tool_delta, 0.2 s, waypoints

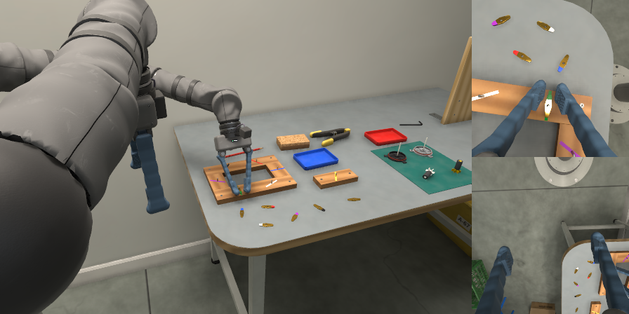R -156 324 457, 0 100 0, -42 0 91, 124. L 5 571 764, 16 87 -47, -95 0 -31, 16. Camera 607, -1 52 85, 100 2 0

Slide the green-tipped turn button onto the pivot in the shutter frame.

L509502494499500501503
